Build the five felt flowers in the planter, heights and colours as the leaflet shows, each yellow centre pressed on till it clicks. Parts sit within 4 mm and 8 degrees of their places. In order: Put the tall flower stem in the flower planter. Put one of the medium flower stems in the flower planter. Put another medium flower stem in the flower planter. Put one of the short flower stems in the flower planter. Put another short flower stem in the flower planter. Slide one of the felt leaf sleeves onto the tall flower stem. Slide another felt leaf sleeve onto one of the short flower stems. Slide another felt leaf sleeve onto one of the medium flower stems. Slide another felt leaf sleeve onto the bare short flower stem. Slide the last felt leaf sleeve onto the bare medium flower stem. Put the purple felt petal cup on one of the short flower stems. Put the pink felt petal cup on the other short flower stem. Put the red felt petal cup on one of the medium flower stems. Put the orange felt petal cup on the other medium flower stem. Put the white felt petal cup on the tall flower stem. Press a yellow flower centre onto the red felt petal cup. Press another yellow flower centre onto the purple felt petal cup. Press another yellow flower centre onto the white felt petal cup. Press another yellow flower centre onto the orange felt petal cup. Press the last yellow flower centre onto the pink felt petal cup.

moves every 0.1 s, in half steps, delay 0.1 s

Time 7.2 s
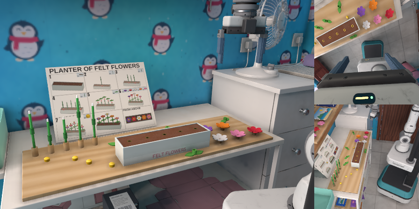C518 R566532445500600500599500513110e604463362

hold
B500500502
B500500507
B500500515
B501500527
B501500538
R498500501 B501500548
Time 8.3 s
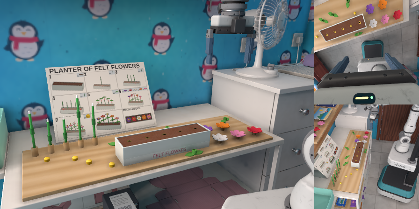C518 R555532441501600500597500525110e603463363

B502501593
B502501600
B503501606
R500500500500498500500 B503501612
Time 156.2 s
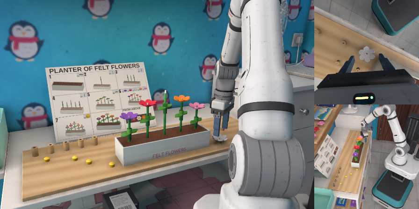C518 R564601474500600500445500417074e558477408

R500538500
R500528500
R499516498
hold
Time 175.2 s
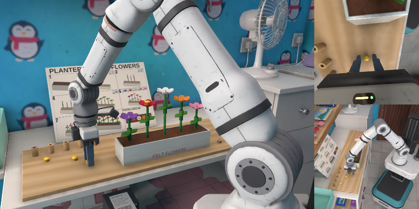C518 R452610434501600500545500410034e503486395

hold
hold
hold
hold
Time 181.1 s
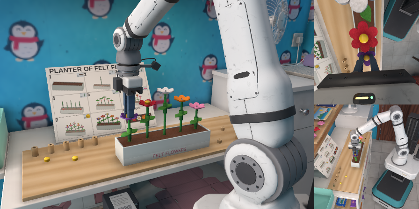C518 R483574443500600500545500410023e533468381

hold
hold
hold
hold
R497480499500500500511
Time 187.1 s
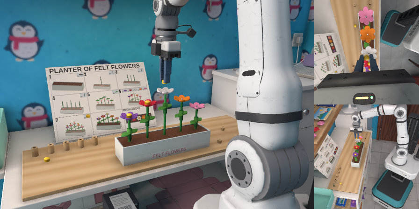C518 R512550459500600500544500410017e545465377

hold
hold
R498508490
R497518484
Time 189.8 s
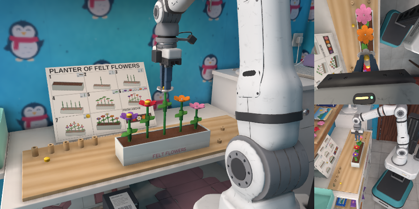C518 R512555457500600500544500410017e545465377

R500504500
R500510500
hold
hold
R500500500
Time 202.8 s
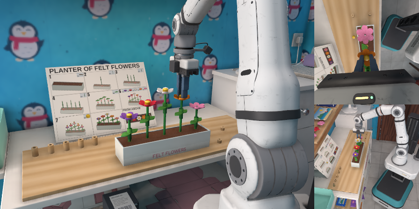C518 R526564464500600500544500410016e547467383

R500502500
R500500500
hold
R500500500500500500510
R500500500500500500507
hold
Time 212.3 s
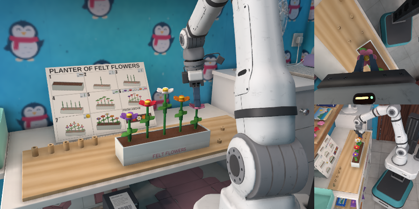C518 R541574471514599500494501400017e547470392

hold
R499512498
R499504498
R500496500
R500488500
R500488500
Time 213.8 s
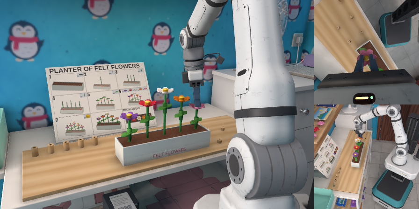C518 R541574471514599499494500400017e547470392

R500500500500500500510
R500500500500500500506
hold
hold
R500500500
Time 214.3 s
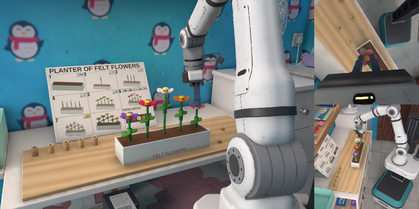C518 R541574471514599499494500400023e547470392

hold
hold
R500482500
R503462501500500500537
R518442511501500502500
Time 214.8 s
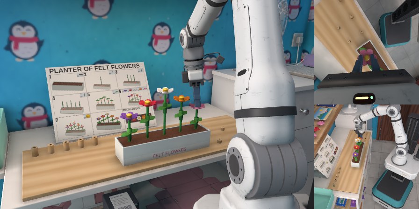C518 R541573471514599499494500400023e547470392

R539434526501500506500
R558432539501500511500
R569436545500500513500
R575442547500500513500
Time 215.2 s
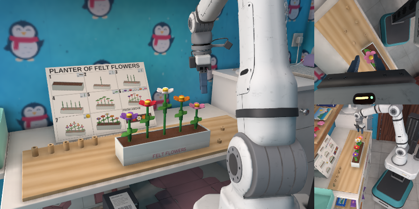C518 R548560475510600499494500400047e550469390

R572448546501500513500
R559466536502500508500
R540484525500500504500
R520496515501500502500
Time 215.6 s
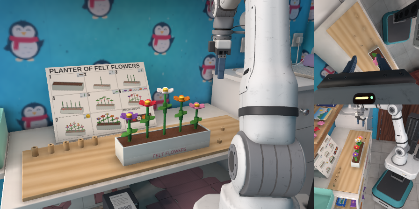C518 R562549484501600500494500400060e555470394

hold
hold
hold
hold
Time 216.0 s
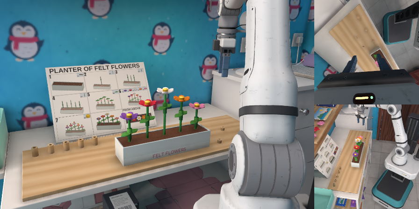C518 R564549486500600500494500400060e557471396

hold
hold
hold
hold
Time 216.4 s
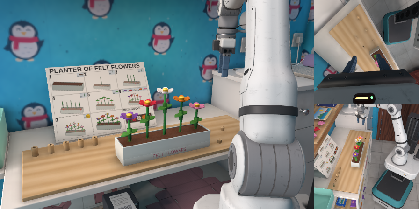C518 R564549486500600500494500400060e556471396

hold
hold
hold
hold
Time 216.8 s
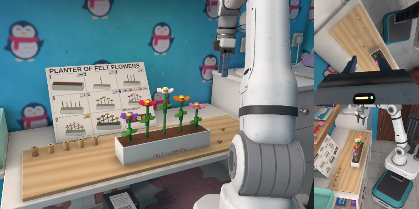C518 R564549486500600500494500400060e556471396

done
